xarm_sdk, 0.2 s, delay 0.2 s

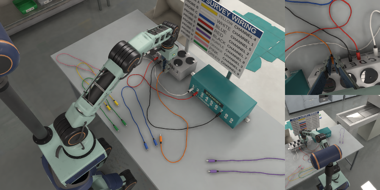R 629 90 54, -1 0 -100, 0 100 0, 10. Base. Camera -9 -526 1134, 33 43 -84, 78 -63 -2
arm.set_servo_cartesian([629.4, 89.8, 54.5, 179.9, -0.4, 180.0])
arm.set_gripper_position(63)
base.move(0.0, 0.0, 0.0)

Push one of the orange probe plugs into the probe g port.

arm.set_servo_cartesian([648.0, 89.7, 53.7, 179.8, 0.0, 180.0])
arm.set_gripper_position(0)
base.move(-0.1, 0.0, 0.0)
